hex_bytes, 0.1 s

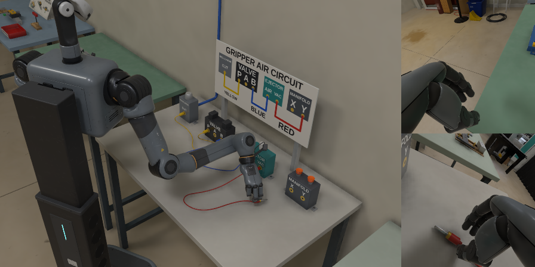R 225 1164 1220, 4 100 1, 21 0 -98, 27, tips 17 25 123, 25 69 125, 6 68 125, -13 40 67. L -585 1020 1822, 14 91 38, 99 -13 -5, 26, tips 17 -26 123, 25 -68 125, 6 -69 124, -13 -40 67. Base. Camera 2059, 0 58 82, 100 -1 0

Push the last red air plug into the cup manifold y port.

800800800800800800B78800800800800800800800800800800800800800800800800800800BAF800800800800800800800800800800800800800800800
